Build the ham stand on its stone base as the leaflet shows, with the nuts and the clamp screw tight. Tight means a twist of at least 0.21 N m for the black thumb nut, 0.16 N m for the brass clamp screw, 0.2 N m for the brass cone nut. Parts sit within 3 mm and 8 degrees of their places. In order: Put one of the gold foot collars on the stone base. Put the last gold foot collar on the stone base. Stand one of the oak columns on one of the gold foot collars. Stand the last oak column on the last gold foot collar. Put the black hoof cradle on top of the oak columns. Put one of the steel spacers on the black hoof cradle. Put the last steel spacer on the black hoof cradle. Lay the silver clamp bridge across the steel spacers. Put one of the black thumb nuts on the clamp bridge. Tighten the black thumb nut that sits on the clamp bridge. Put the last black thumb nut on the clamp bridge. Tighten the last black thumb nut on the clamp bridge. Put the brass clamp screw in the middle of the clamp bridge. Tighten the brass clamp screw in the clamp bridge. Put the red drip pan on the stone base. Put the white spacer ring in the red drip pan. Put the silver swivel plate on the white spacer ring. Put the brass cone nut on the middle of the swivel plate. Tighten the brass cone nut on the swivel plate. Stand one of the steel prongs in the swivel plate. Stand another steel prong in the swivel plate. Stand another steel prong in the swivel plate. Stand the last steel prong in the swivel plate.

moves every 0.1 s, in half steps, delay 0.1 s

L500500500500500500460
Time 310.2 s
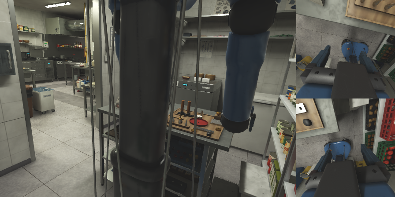C515 R626593462500600500585500447094e581558400 L513593524500600500585500447094e482559454

R488500488504500498500 L506502502504506500460
R473500467508498494500 L518504504508514502460
R455500445508496494500 L526506500510524506466
R443500429508496494500 L530508497510530508500
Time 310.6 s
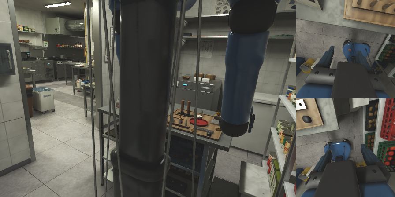C515 R622594457503600503586500448094e578559395 L516594525499600504581503441064e482560454

R435502421506496496500 L532510495510534510500
R433502421504496498500 L534510497512534510500
R435502421504496498500 L534510499512534510500
R435504421502496498500 L534510499510534510500
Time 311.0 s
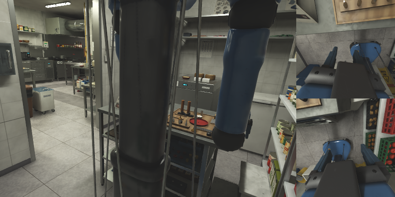C515 R608594440505600508587499451094e564562376 L523597524493599513563514423052e485560452

R435504423502498498500 L532510499510534510500
R435502423504498498500 L532510499510534510500
R445502431504496498500 L532510497510534512500
R457502445504496498500 L532508497510534512500
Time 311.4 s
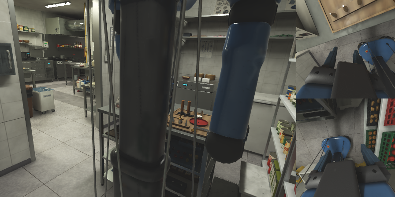C515 R594594423507599511588499453094e550558354 L530599523489597522539525411052e486560451

R475502468 L532508499510534512500
R490500490 L532510501510534512500
L534510501510534512500
L534510501510534512500
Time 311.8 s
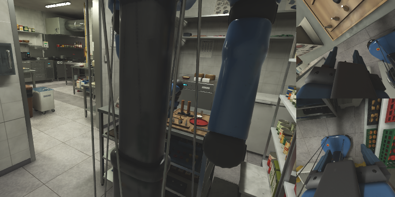C515 R589594417508599513589499454094e544553343 L537601523487594533512534407052e488560449

R500500500 L532508499508534512500
L530506497508532514500
L530506497510532514500
L530508499510534514500
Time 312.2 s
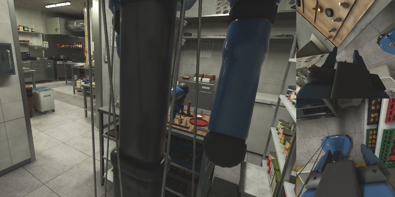C515 R589595417508599513589499454094e544553343 L545603523487590542484540410052e490559448

L530508499510534514500
L530508499510532514500
L530508499508532516500
L532508499508532516500
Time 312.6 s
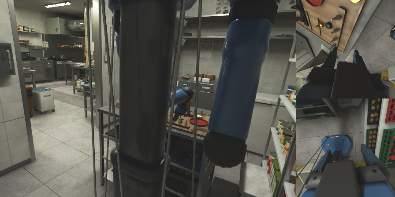C515 R589595417508599513589499454094e544553343 L551605522489585552458543420052e492559447

L530508499510532514500
L530508497510534514500
L530506497510534516500
L530506499510532516500
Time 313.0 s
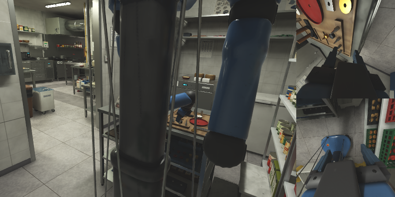C515 R589595417508599513589499454094e544553343 L558607522493580560434541437052e493559446

L530506499510532516500
L530506499510532516500
L530506499510532516500
L532506497510532516500
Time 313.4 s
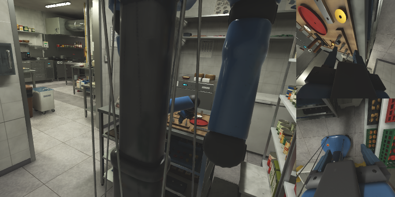C515 R589595417508599513589499454094e544553343 L565608522499575567416535459052e495559445

L530508497510530516500
L530508497510530516500
L530506497512532518500
L530506497512532518500
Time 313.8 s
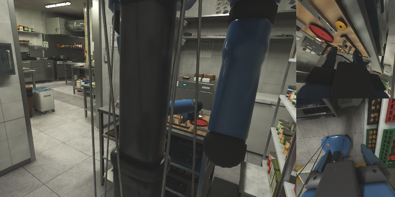C515 R589595417508599513589499454094e544553343 L572610521506569572405526483052e497558445

L530506497512532516500
L530506497512532516500
L528508497510530516500
L528506499512528516500
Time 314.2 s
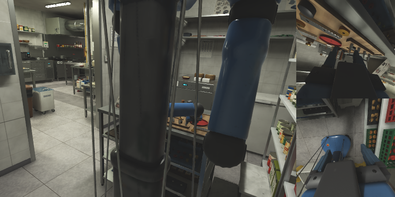C515 R589595417508599513589499454094e544553343 L578611520514564575401513508052e498558445

L526510496510526514500
L522514496508522512500
L514520498506516508500
L506524498504508504500
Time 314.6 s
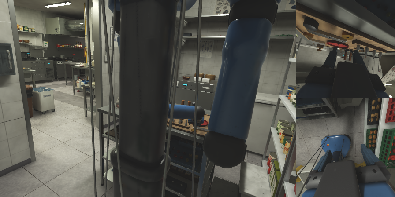C515 R589595417508599513589499454094e544553343 L584614520522561576404501526052e500558445

L502518498
hold
L500500500
hold
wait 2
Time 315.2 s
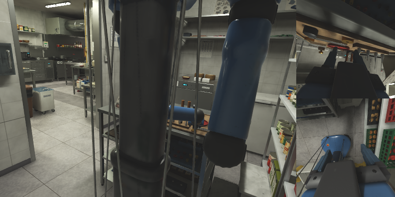C515 R589595417508599513589499454094e544553343 L584617520523560577404500528052e501557445

hold
L500516502500502500500
L500532502
L498536502
L498530500
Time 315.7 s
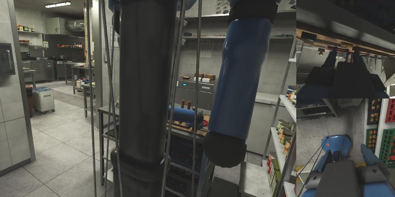C515 R589595417508599513589499454094e544553343 L584622520523560576404500529052e502557446

L500518498
hold
hold
hold
L498500500500500500460
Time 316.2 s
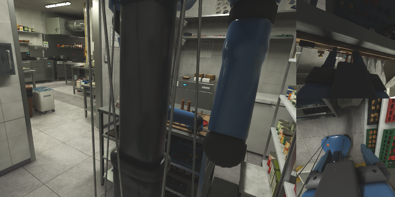C515 R589595417508599513589499454094e544553343 L584625520523560576404500529052e504556447

L500500502500500500460
L500500502500500500460
hold
L500500498500500500460
hold
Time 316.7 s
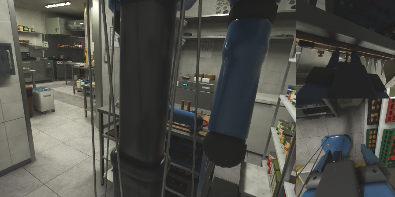C515 R589595417508599513589499454094e544553343 L584625520523560576404500529037e504556447

hold
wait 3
L498476502500498498500
L496454504498494494500
L492454508494484486500
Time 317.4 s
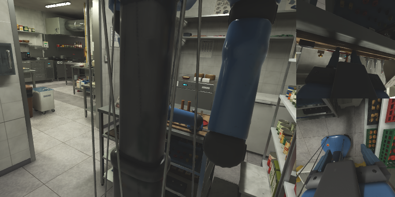C515 R589595417508599513589499454094e544553343 L584623520523560577404500529037e503556446

L486468512490476480500
L484474516488474476500
L486474516490474476500
L486474514490474476500
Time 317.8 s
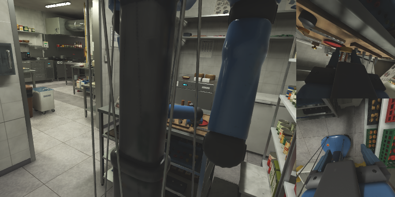C515 R589594417508599513589499454094e544553343 L581615522520562576402516513037e499557446

L486476514490474476500
L484476514490474476500
L484474514490474476500
L486474514490474476500
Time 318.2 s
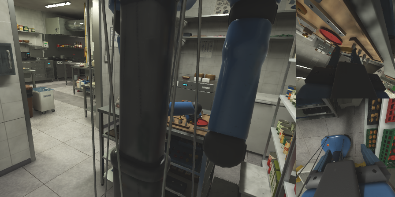C515 R589595417508599513589499454094e544553344 L578610525517565574406534492037e498558446

L486476514490472476500
L486476514490472476500
L488476514490474474500
L486476514492474476500
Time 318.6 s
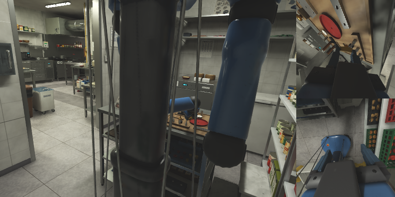C515 R589595417508599513589499454094e544553343 L575605528514567573418549470037e497558447

L484476514492474476500
L486476514490474476500
L486476514490472476500
L486476514492472476500
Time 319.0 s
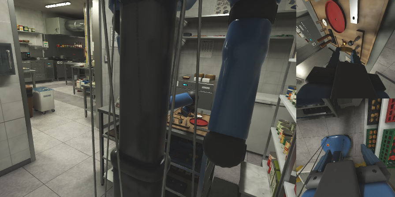C515 R589595417508599513589499454094e544553344 L572600532513570571437560452037e496558448

L486478514492474476500
L486480514490474476500
L486478514492474476500
L486478514492472476500
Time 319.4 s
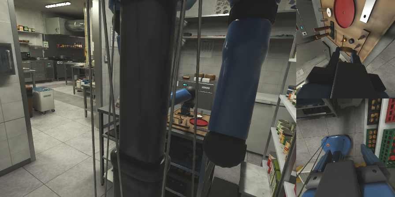C515 R589595417508599513589499454094e544553344 L569595535512572568460566437037e496558450

L486478514492472476500
L486478514490474476500
L486480514492474476500
L486480514492472476500
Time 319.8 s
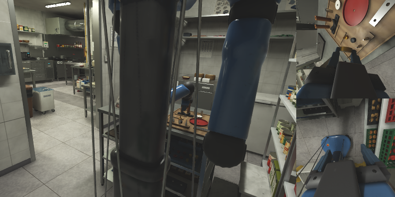C515 R589595417508599513589499454094e544553343 L566590538511574566487567427037e496558451

L486478514492472476500
L486480514490474476500
L488480514492474476500
L486478516492472476500
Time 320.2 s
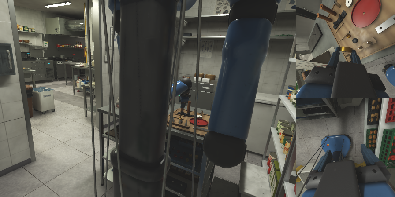C515 R589595417508599513589499454094e544553343 L562586541512576563515562423037e496557453

L486478516492472476500
L486478516490474476500
L486480514490474478500
L486480514492472478500
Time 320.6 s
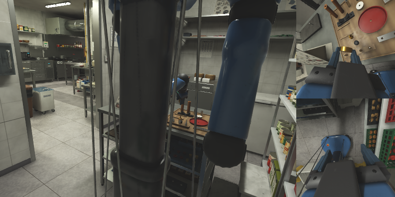C515 R589595417508599513589499454094e544553343 L559582544513578561542551425037e496557456

L486478514492472476500
L488478514492474476500
L486478516492474476500
L486478516490472476500
